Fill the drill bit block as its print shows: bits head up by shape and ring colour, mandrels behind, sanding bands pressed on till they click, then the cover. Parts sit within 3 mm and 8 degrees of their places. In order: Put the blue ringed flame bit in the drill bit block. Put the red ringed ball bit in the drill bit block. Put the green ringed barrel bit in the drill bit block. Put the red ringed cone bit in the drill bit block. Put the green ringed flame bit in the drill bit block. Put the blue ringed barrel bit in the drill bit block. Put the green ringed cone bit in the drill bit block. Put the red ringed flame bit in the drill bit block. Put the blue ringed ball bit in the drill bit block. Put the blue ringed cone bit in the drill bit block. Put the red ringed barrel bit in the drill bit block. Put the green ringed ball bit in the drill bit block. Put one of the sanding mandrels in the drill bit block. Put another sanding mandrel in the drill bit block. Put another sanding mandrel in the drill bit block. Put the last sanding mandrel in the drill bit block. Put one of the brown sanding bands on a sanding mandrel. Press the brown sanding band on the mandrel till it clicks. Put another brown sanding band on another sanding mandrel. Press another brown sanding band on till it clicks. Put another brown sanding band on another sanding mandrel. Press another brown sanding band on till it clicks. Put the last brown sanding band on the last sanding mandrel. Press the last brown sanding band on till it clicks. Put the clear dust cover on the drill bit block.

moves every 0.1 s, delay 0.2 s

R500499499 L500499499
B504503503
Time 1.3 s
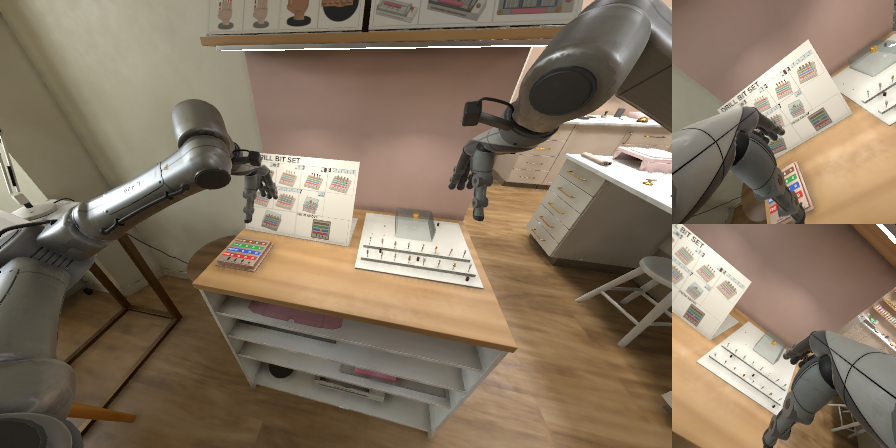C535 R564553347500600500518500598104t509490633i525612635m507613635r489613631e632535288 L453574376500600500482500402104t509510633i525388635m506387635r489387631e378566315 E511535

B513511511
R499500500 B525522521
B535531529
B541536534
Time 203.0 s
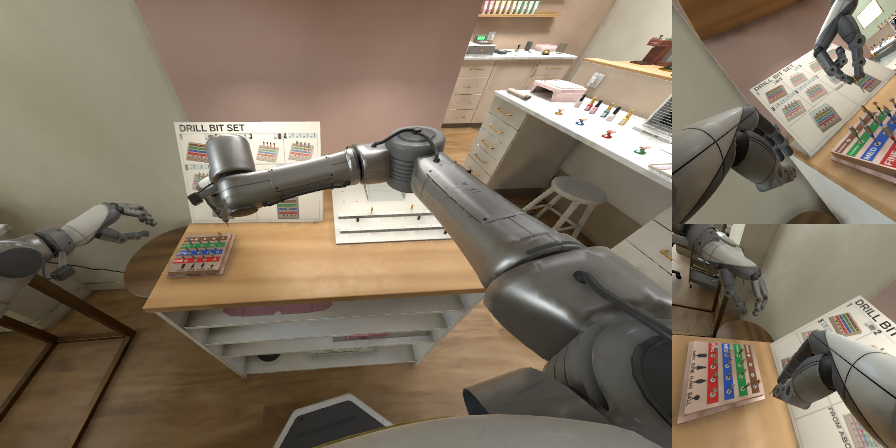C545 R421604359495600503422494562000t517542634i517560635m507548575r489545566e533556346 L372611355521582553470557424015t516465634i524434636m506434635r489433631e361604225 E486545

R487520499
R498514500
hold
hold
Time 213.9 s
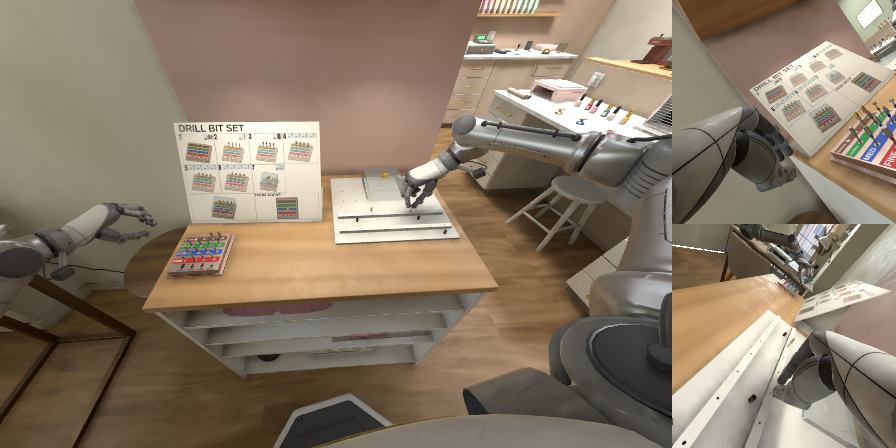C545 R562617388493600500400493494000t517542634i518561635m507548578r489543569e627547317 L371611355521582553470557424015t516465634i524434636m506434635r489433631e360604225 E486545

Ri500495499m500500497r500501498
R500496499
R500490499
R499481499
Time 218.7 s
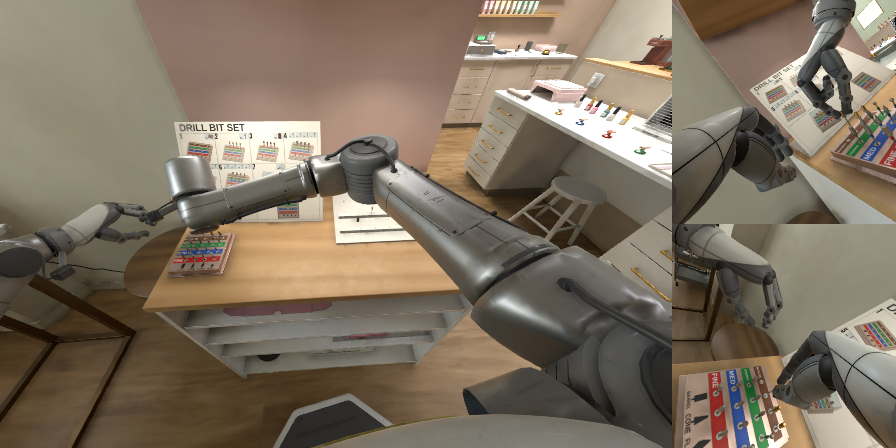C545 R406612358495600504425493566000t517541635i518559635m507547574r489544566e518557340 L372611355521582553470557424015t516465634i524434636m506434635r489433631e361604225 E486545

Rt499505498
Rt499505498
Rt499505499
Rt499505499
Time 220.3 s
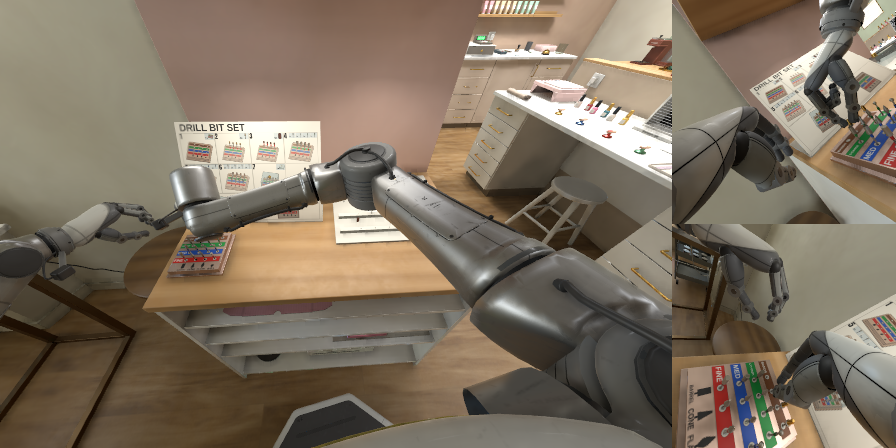C545 R406617357495600504425494566000t517542635i518560635m507547574r489544566e518560340 L372611355521582553470557424015t516465634i524434636m506434635r489433631e361604225 E486545

Rt499505499
Rt499504499i500497499
Rt500502500i500499500
R501498499t500499500i500501500
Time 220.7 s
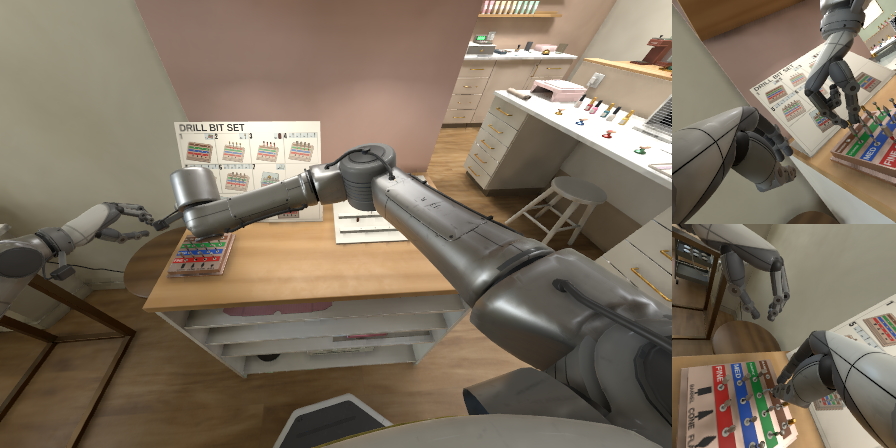C545 R406617357495600504425493566000t517542635i518560635m507547574r489544566e518561340 L372611355521582553470557424015t516465634i524434636m506434635r489433631e361604225 E486545

hold
Ri500501500
Rt500499500i500501500
Rt500497500i500503500
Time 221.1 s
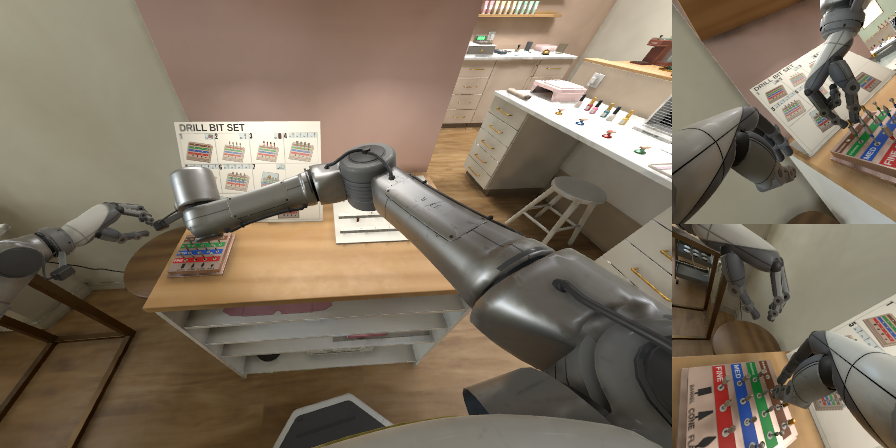C545 R406617357495600504425493566000t517540635i518561636m507547574r489544566e518560340 L372611355521582553470557424015t516465634i524434636m506434635r489433631e361604225 E486545

Rt500496500i500504500
Ri499503500m500500502r500500502
Rt500498499i499501500r500499504
Rm500500502r500499504
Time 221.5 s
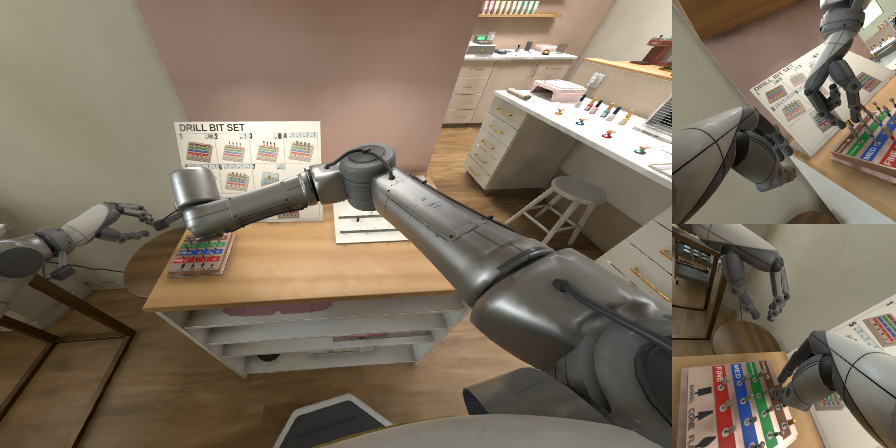C545 R406617357495600504425493566003t516537635i518565636m507547574r489544566e518560340 L372611355521582553470557424015t516465634i524434636m506434635r489433631e361604225 E486545

Rm500500502
R501498499m500500502r500500502
R501490499m500500502
R503482500m500500502
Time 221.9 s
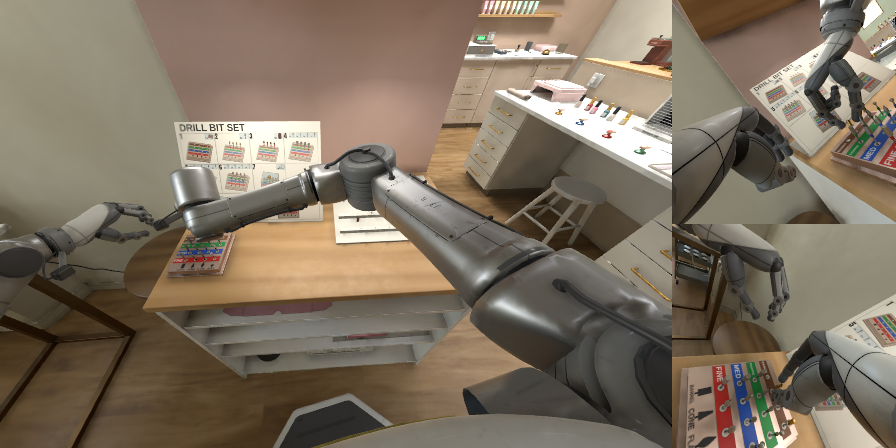C545 R406617357495600504425493566004t516536634i517565636m507547577r489543571e518560340 L372611355521582553470557424015t516465634i524434636m506434635r489433631e361604225 E486545

R517478502500497501500m500500502
R533480505500495500500
R548487509500493500500m500500501e547489516
R554494510500492500500e555492514
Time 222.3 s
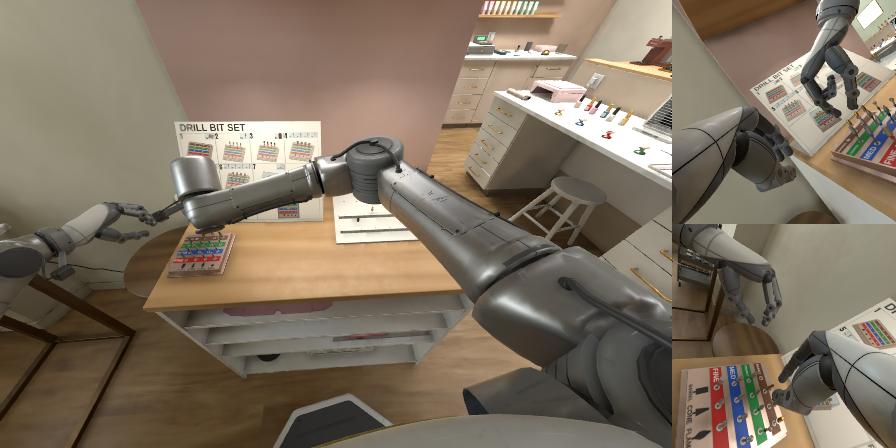C545 R413610358495600505423493563004t516536634i517565636m507547579r489543571e525556343 L372611355521582554470557424015t516465634i524434636m506434635r489433631e361604225 E486545

R557499510499491500500e558496512
R558500509499490500500e559497508
R558501509499490499500e559494504
R557497510500490499500e557488500
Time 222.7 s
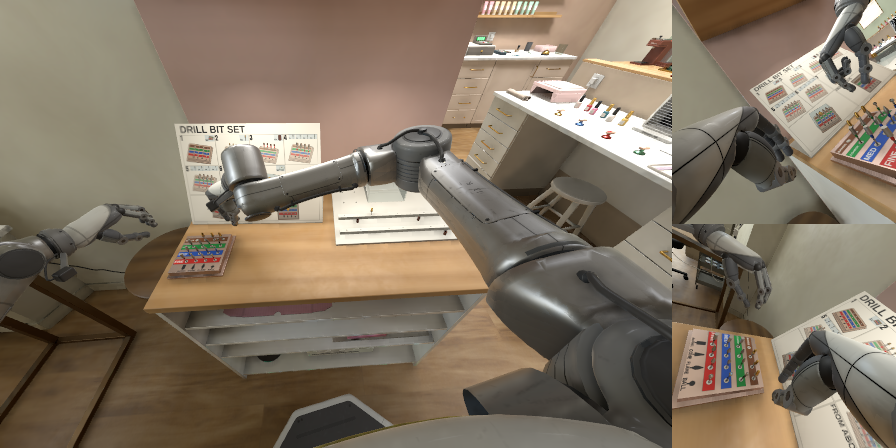C545 R434608362494600504416492553004t516536634i517565636m507547580r489543571e549554348 L372611355521582553470557424015t516465634i524434636m506434635r489433631e361604225 E486545

R558501509499489499500
R558499510499489500500
R558501510499489500500
R558500511499488499500
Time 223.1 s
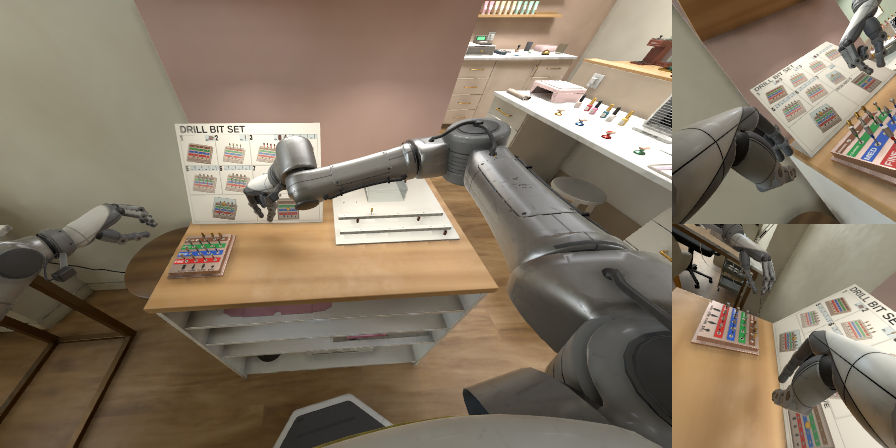C545 R457609367493600503409492540004t516536634i517565636m507547580r489543571e572551347 L372612355521582554470557424015t516465634i524434636m506434635r489433631e361605225 E486545

R557500512500488499500
R557499513500489500500
R557500513499489500500
R557499514499489499500
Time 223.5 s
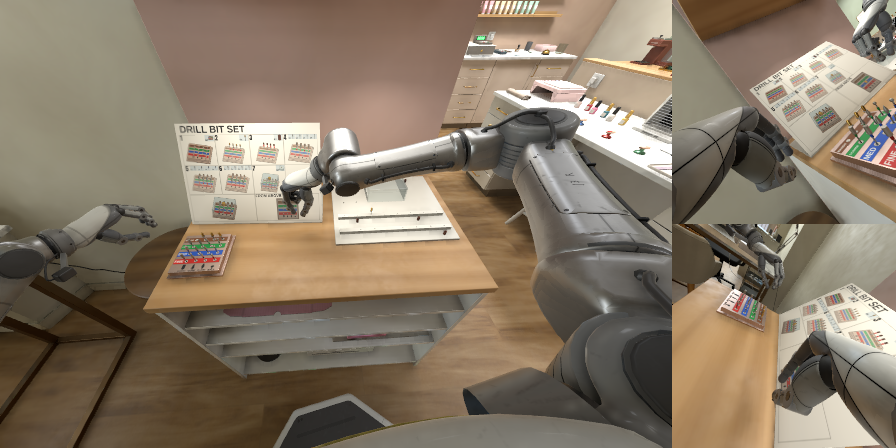C545 R480609372493600503403492525004t516536634i517565636m507547580r489543571e592545342 L372612355521582554470557424015t516465634i524434636m506434635r489433631e361605225 E486545

R556499515500489499500
R555500516500490500500
R556500516499490500500
R556500517499490499500e520504487
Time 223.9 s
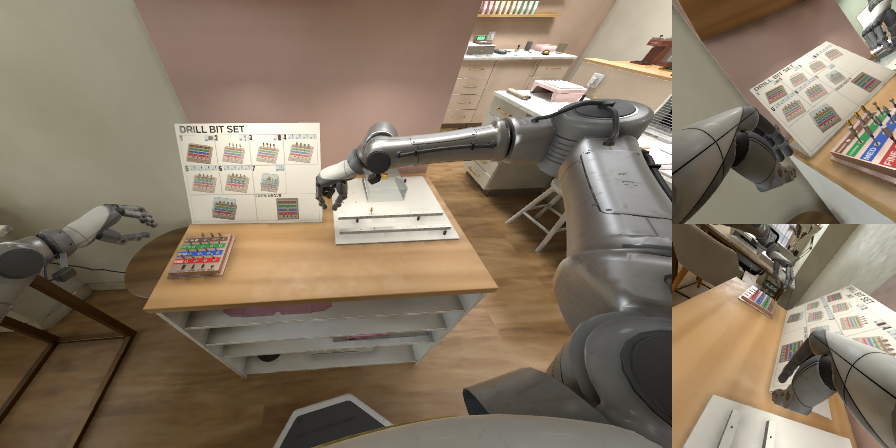C545 R502609378492600502401492510004t516536634i517565636m507547580r489543571e605541334 L371612355521582554470557424015t516465634i524434636m506434635r489433631e361605225 E486545

R553500516499491499500e516505489
R549500515499492499500e512506492
R538503511500494499500
R526506507500496500500
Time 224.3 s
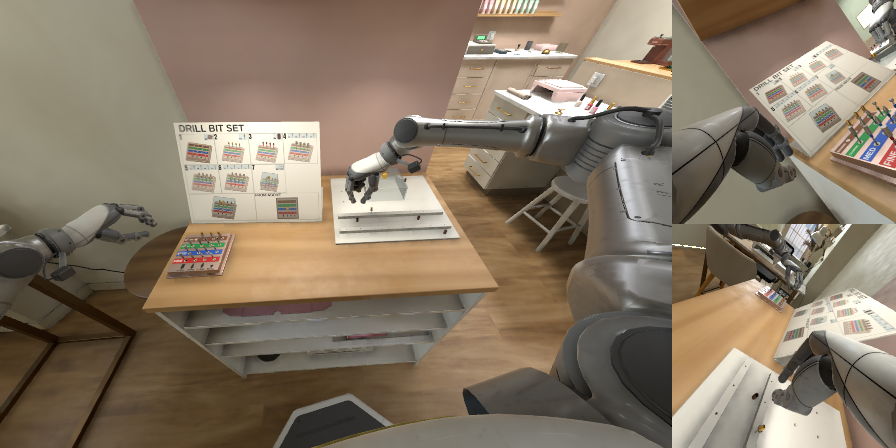C545 R523609385493600500400493497004t516536634i517565636m507547580r489543571e613543329 L371612355521582554470557424015t516465634i524434636m506434635r489433631e361605225 E486545

R513506503
hold
R501500499500500499500
R500499499
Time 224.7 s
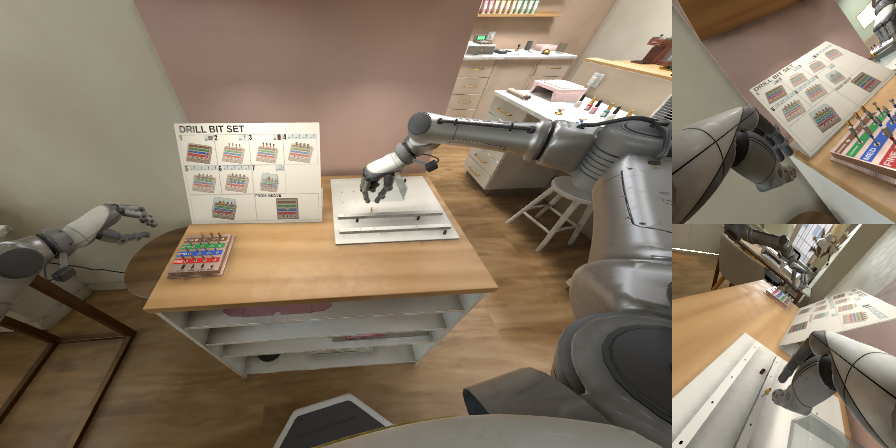C545 R530611387492600499401492494004t516536634i517565636m507547580r489543571e615545328 L371612355521582553470557424015t516465634i524434636m506434635r489433631e361605225 E486545

hold
hold
hold
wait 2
R500506497t500499500i500502500
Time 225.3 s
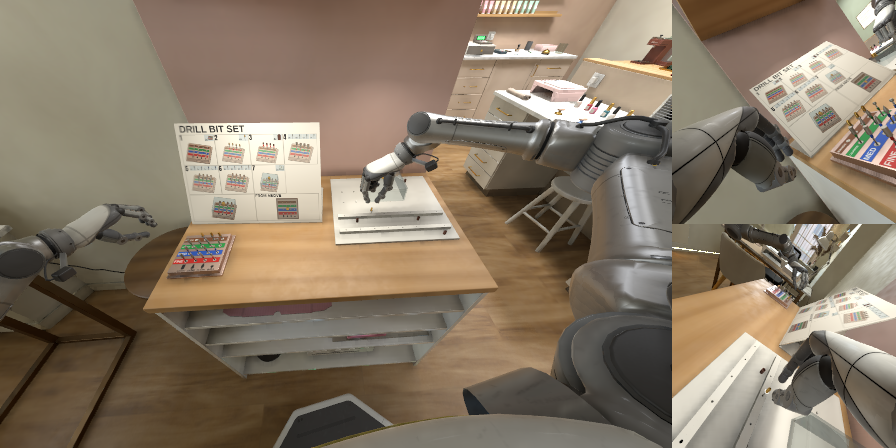C545 R530611387493600499400493494004t516536634i517565636m507547580r489543571e615545328 L371612355521582553470557424015t516465634i524434636m506434635r489433631e361605225 E486545

R500512495
R500516495t500499500
R500514496
R500509497
hold
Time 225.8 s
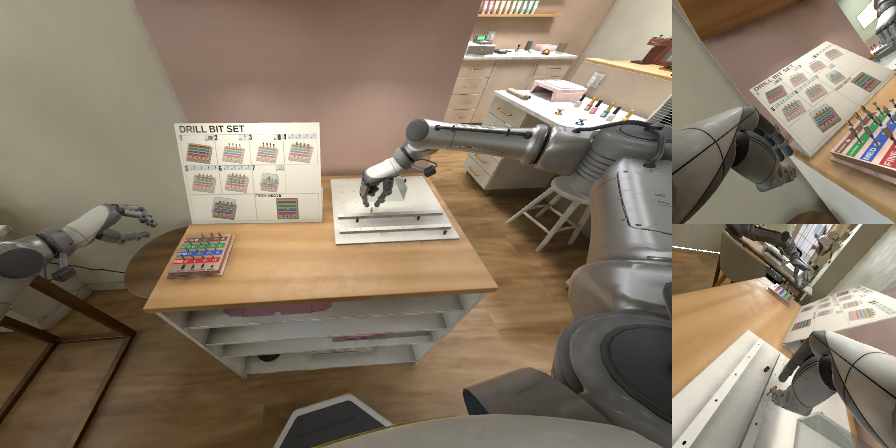C545 R529616386493600499400493494006t516535634i517566636m507547580r489543571e615547328 L371612355521582553470557424015t516465634i524434636m506434635r489433631e361605225 E486545

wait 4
R500499499
hold
hold
hold
Rt501503500i500496500
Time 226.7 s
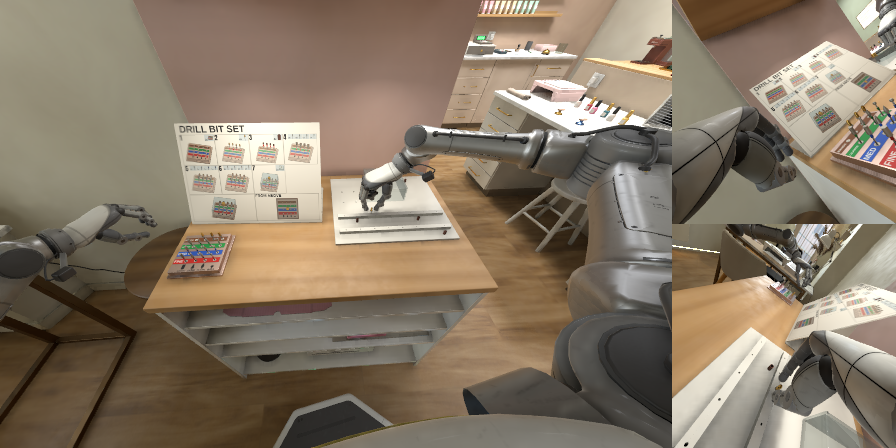C545 R529618385493600499400493494006t516535634i517567636m507547580r489543571e615548328 L371612355521582553470557424015t516465634i524434636m506434635r489433631e361605225 E486545

Rt501504500i500495500
Ri500495500
Rt501504500i501494500
Ri501495500
Rt501503500i501494499
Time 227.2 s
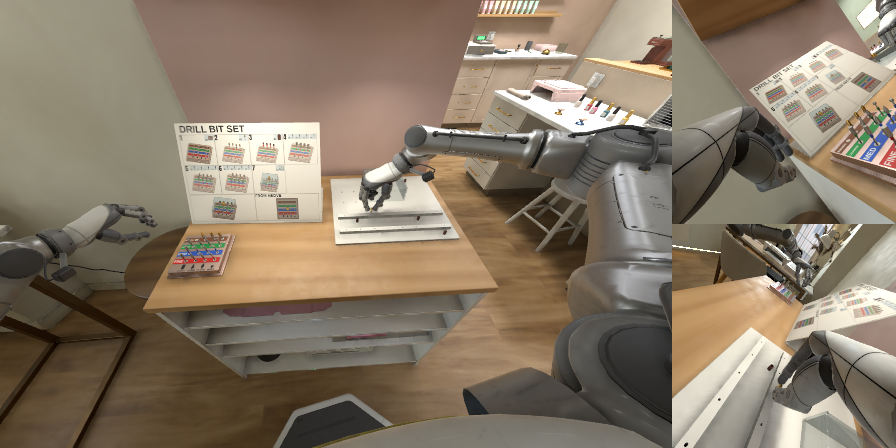C545 R529618385493600499400493494000t517539634i517561636m507547580r489543571e615548328 L371612355521582553470557424015t516465634i524434636m506434635r489433631e361605225 E486545

Rt500502499i500496498
Rt500504498i500496498m500500497r500500497
Rt501505499i501496499
Rm500500496r500500497
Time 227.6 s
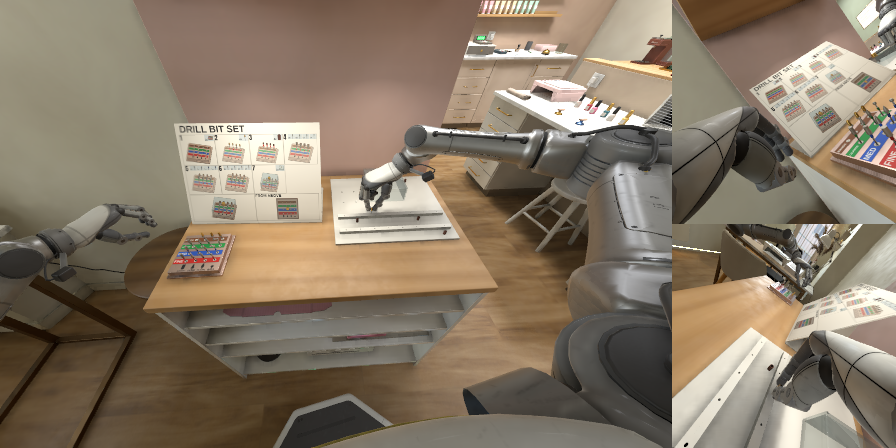C545 R529618385493600499400493494000t517539634i518558635m507547579r489543571e615548328 L371612355521582553470557424015t516465634i524434636m506434635r489433631e361605225 E486545

Ri501495499m500500497r500501497
hold
hold
R500493499
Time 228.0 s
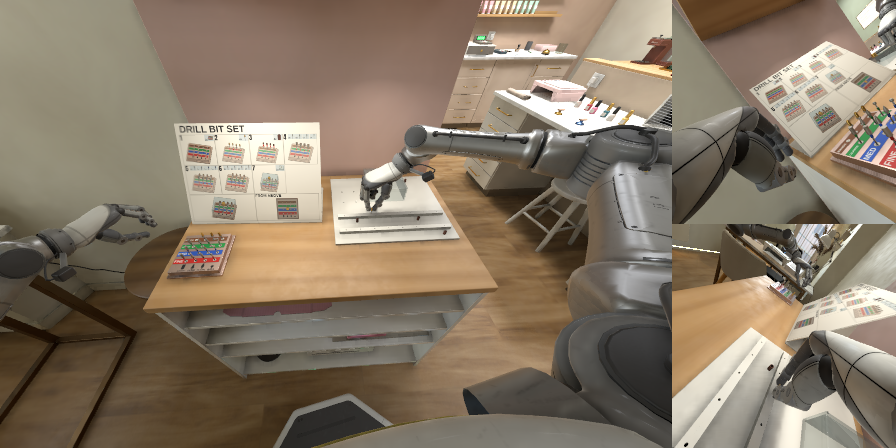C545 R529618385493600499400493494000t517540635i518558636m507547575r489544566e615548328 L371612355521582553470557424015t516465634i524434636m506434635r489433631e361605225 E486545

R500485499
R498474499e498486500
R493467497500501500500
R476471494500503500500
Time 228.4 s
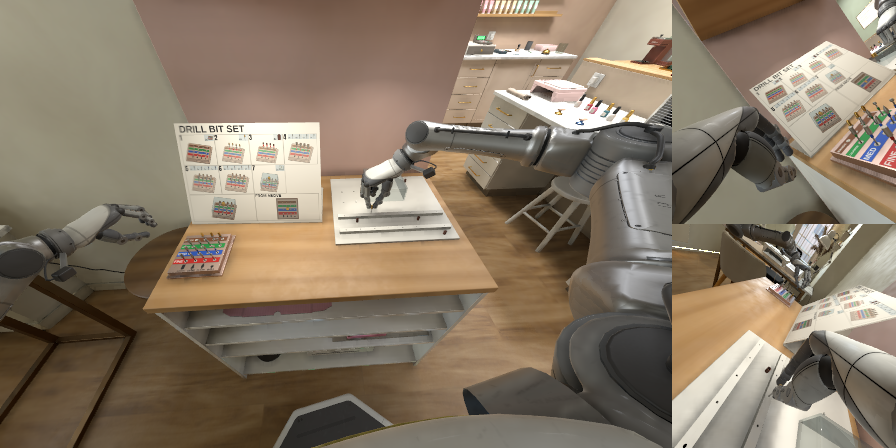C545 R529612385493600500400493494000t517540635i518558636m507547575r489544566e615544328 L371612355521582553470557424015t516465634i524434636m506434635r489433631e360605225 E486545

R458480490500506500500
R447491487500508500500
R443496487500509500500e472491518
R443499487500509501500e470491518
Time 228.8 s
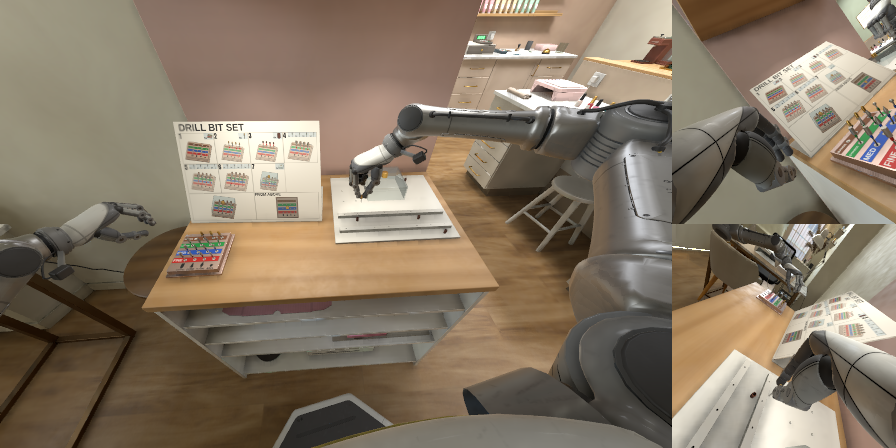C545 R514603382494600500400494501000t517540635i518558636m507547575r489544566e610539331 L371611355521582553470557424015t516465634i524434636m506434635r489433631e360604225 E486545

R443499486501510501500
R443500486501511501500
R443500486501511501500
R443500486500511501500
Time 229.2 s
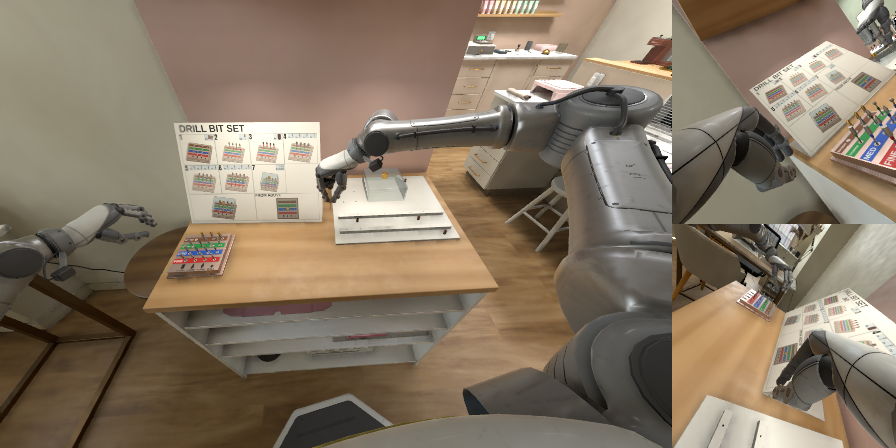C545 R490603377494600501401494515000t517540635i518558636m507547575r489544566e597536338 L371612355521582553470557424015t516465634i524434636m506434635r489433631e361605225 E486545

R442499486500511501500
R443500486501511501500
R443500487501512501500e452513513
R444500487501512501500
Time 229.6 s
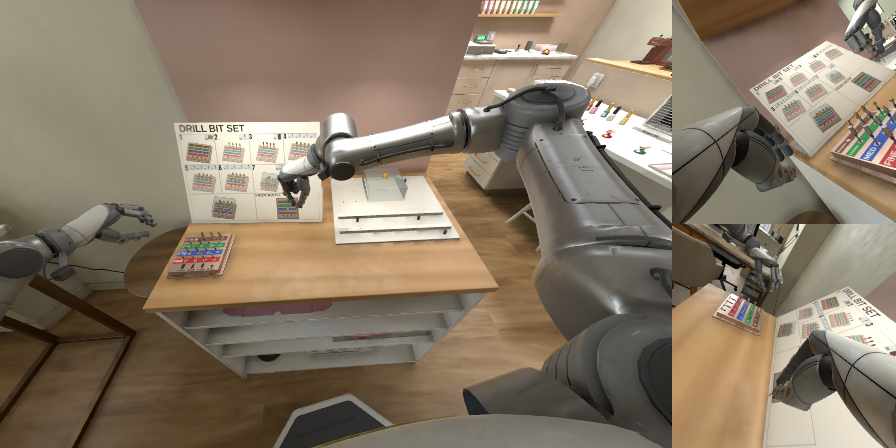C545 R467603372494600501405494530000t517540635i518558636m507547575r489544566e580539345 L372612355521582553470557424015t516465634i524434636m506434635r489433631e361605225 E486545

R443499487501512500500
R443499486501511500500
R444500487501511501500
R443500487501511501500e440511497
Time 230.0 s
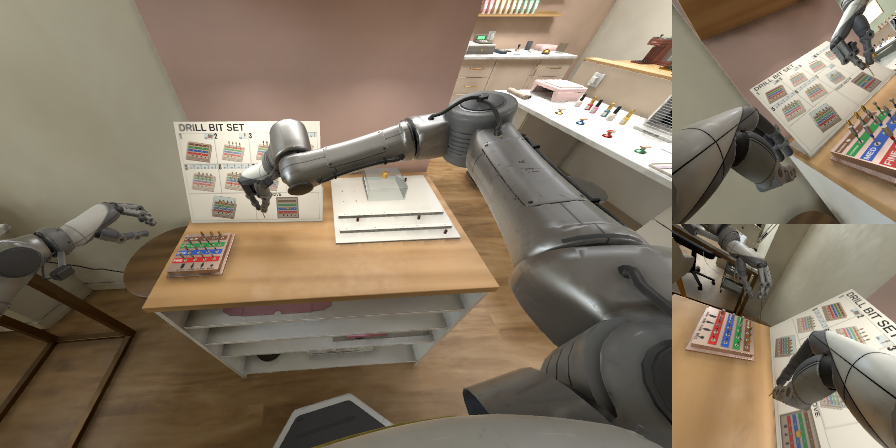C545 R443603366495600503411494545000t517540635i518558636m507547575r489544566e557543348 L372611355521582553470557424015t516465634i524434636m506434635r489433631e361604225 E486545

R444500487501510501500e437505492
R443499487501510500500 Le500499502
R444501487501510500500
R447504488501509501500
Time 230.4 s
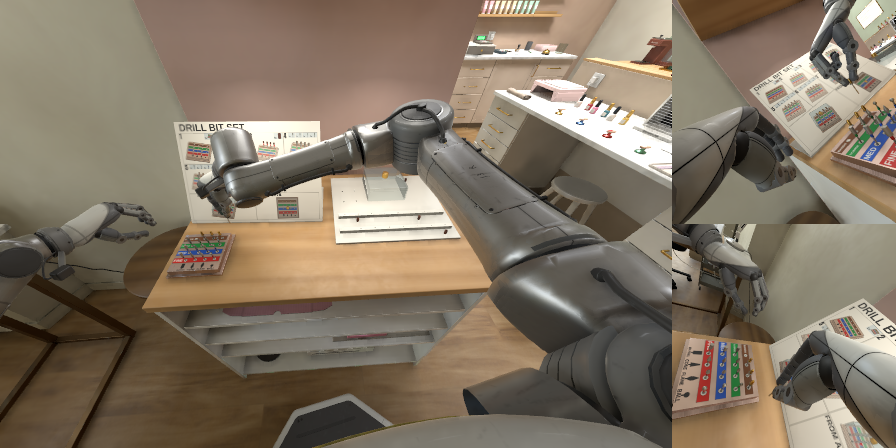C545 R419603361495600503419494558000t517540635i518558636m507547575r489544566e532544346 L372611355521582553470557424015t516465634i524434636m506434635r489433631e361604225 E486545

R455514489501507501500
R470519493
R487521497
R498514499
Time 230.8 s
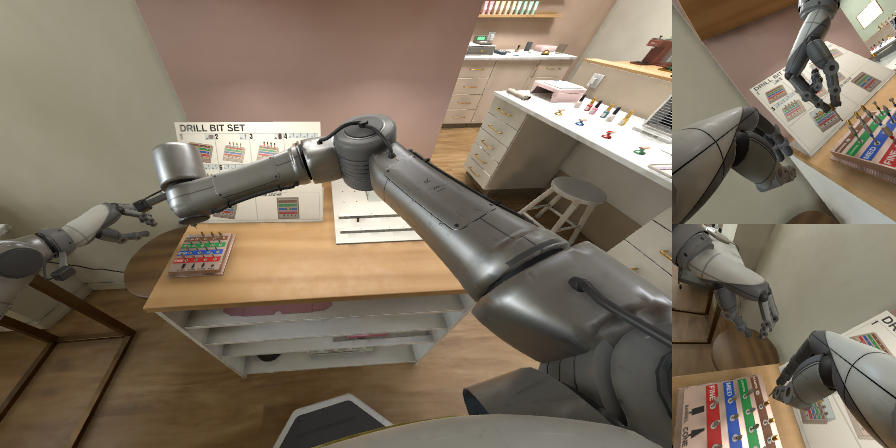C545 R401608357495600504424494565000t517540635i518558636m507547575r489544566e513550338 L372612355521582553470557424015t516465634i524434636m506434635r489433631e361604225 E486545

hold
hold
hold
R501500500
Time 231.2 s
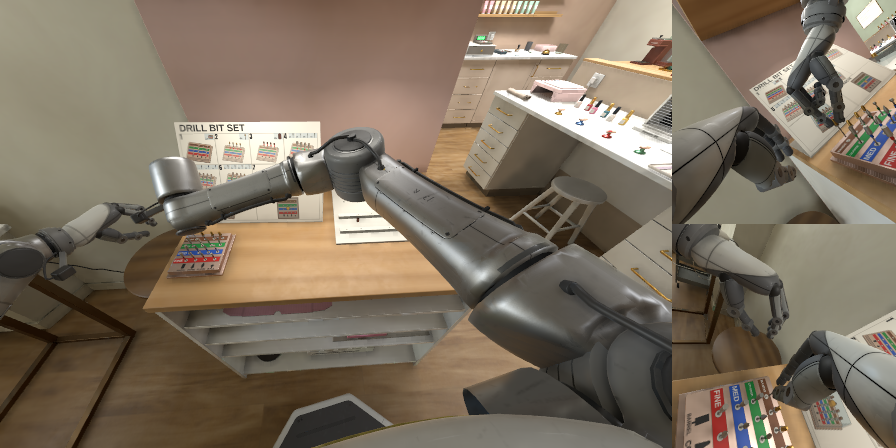C545 R400612357495600505425493565000t517540635i518558636m507547575r489544566e511553337 L372611355521582553470557424015t516465634i524434636m506434635r489433631e361604225 E486545

hold
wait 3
R501500498
R501502498
R501503498
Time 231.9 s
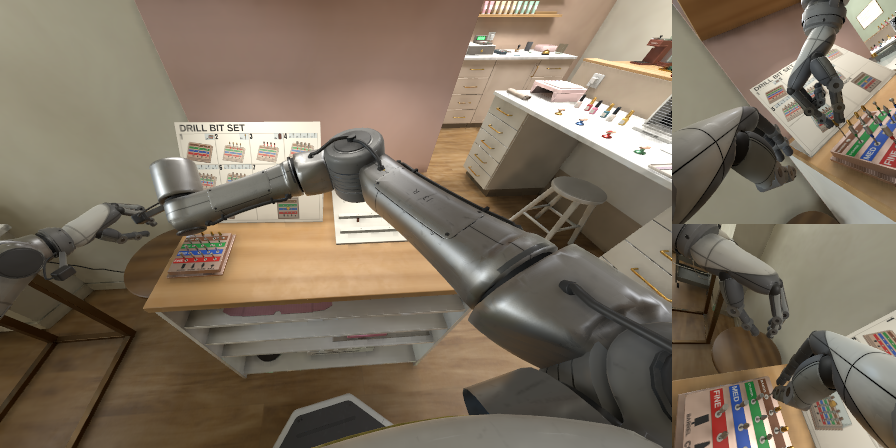C545 R400612357495600505425493565000t517540635i518558636m507547575r489544566e511553337 L372611355521582553470557424015t516465634i524434636m506434635r489433631e361604225 E486545

R501504499
R502505499
R502506499
R502507500
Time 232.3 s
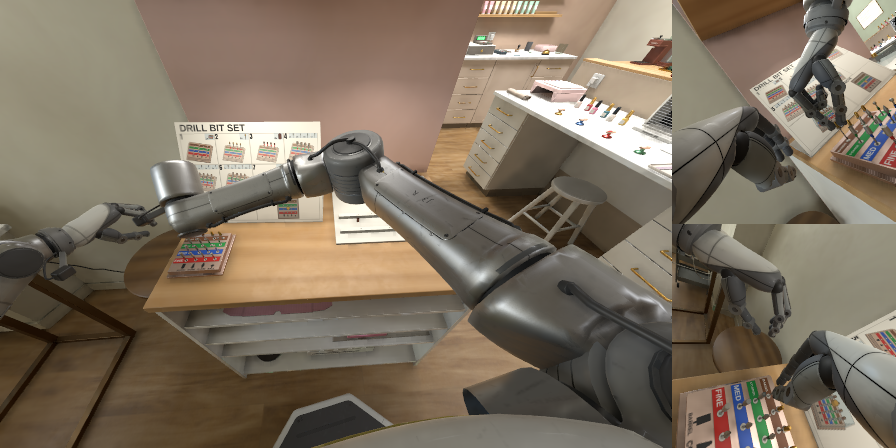C545 R399614357495600505425493565000t517540635i518558636m507547575r489544566e511555337 L372611355521582553470557424015t516465634i524434636m506434635r489433631e361604225 E486545

R502507500
R502504500
hold
hold
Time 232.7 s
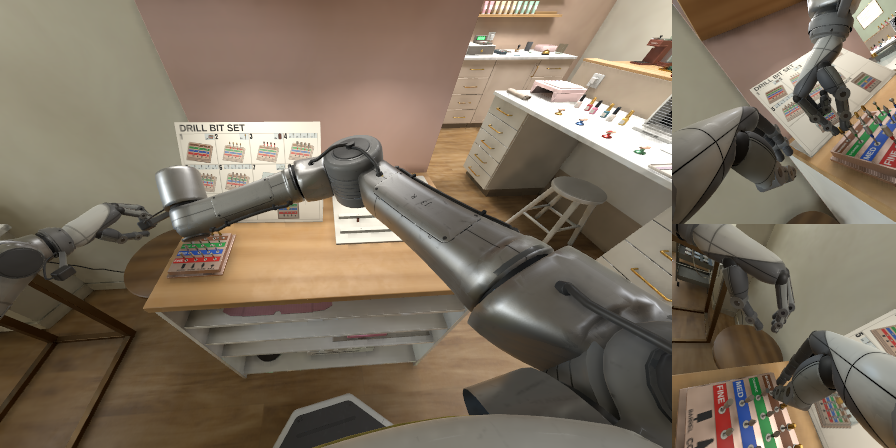C545 R400617357495600505424493565000t517540635i518558636m507547575r489544566e511557337 L372611355521582553470557424015t516465634i524434636m506434635r489433631e361604225 E486545

hold
hold
Rt501503499i500498499
Rt500499500i500499500
Ri500501500
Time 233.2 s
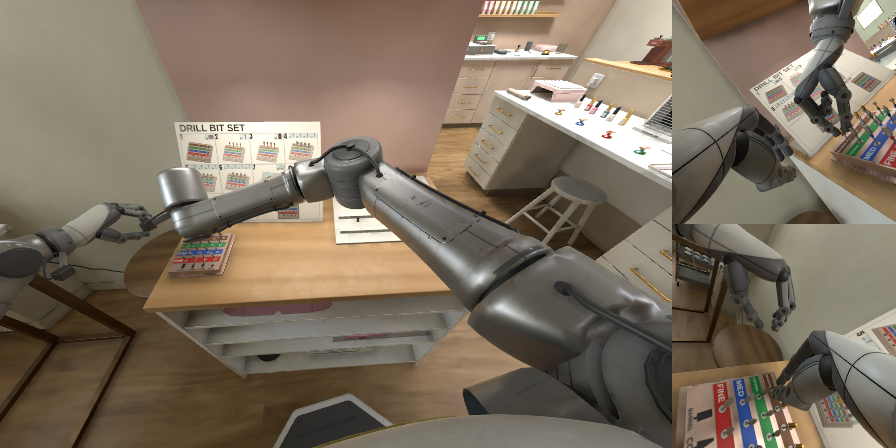C545 R400617357495600505425493565000t517540635i518558636m507547575r489544566e511557337 L372611355521582553470557424015t516465634i524434636m506434635r489433631e361604225 E486545

Rt500499500
Rt500499500i500501500
Rt500499500i500502500
Rt499496500i499505500
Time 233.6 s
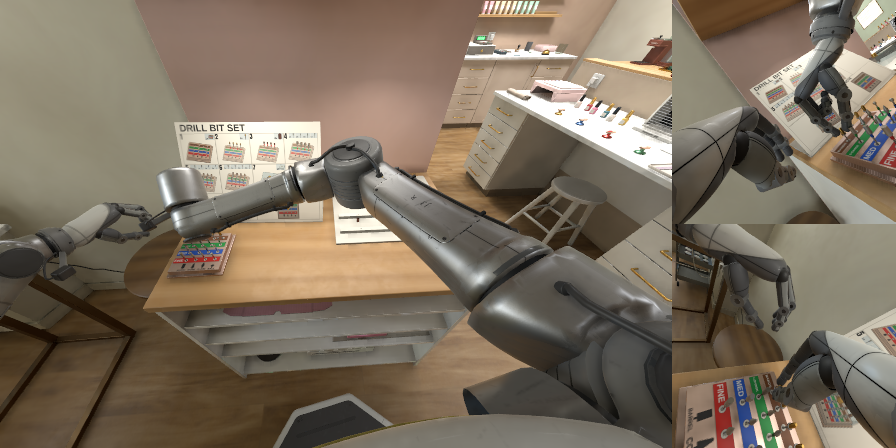C545 R400617357495600505425493565000t516538635i518559636m507547575r489544566e511557337 L372611355521582553470557424015t516465634i524434636m506434635r489433631e361604225 E486545

Rt499497500i499506500m500500503r500499502
Rt500499500i499504500m500500502r500499504
Rm500500502
Rm499500502r500500503
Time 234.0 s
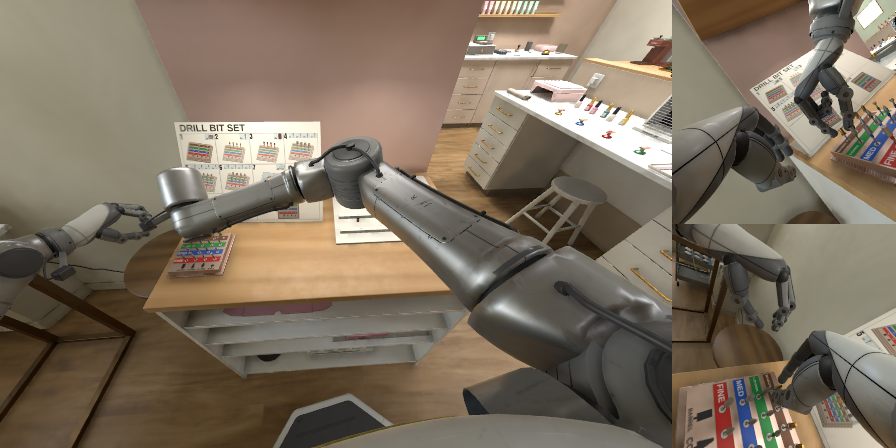C545 R400617357495600505425493565005t516535635i517565636m507547577r489543568e511557337 L372611355521582553470557424015t516465634i524434636m506434635r489433631e361604225 E486545

R501498499
R501493499m500500502
R502485499m500500502
R511479501500499500500e509484505
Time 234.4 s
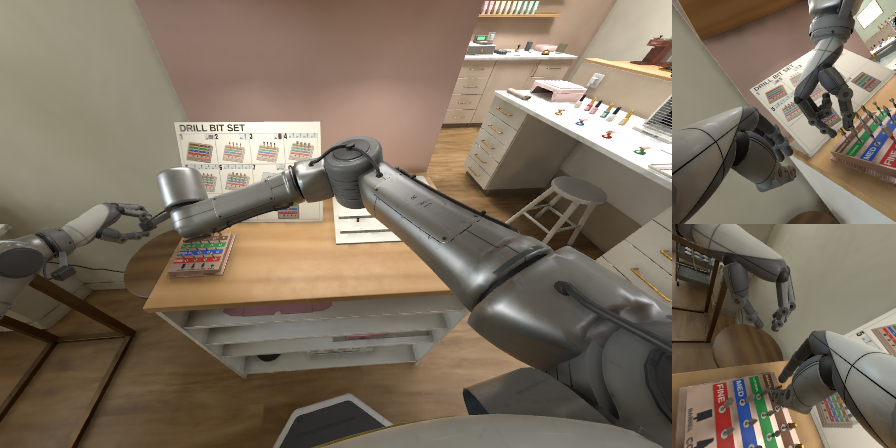C545 R400616357495600505425493565004t516536635i517565636m507547579r489543571e511556337 L372611355521582553470557424015t516465634i524434636m506434635r489433631e361604225 E486545

R526479504500497500500
R541484507499494500500
R552492509499492499500
R556497510499490499500e555493517
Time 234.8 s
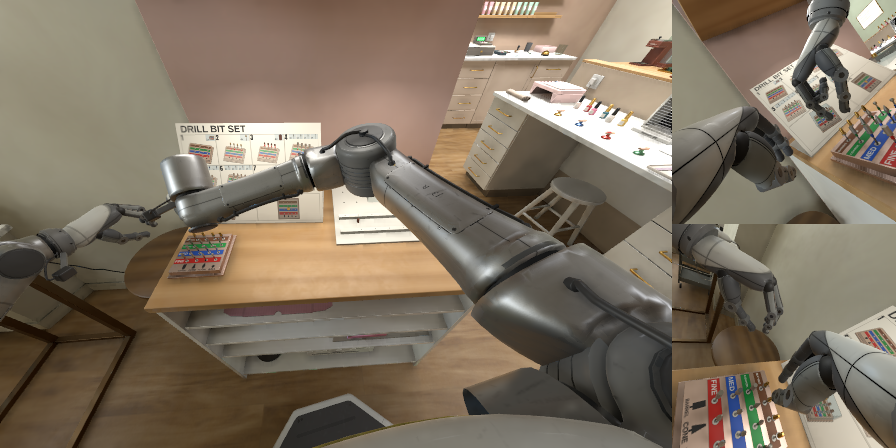C545 R409610359495600505422493562004t516536635i517565636m507547580r489543571e521551342 L372612355521582554470557424015t516465634i524434636m506434635r489433631e361605225 E486545

R557499510499490499500e556492514
R556499510499489498500e555492510
R557499509499489498500e554490506
R557501509499489498500e553490502
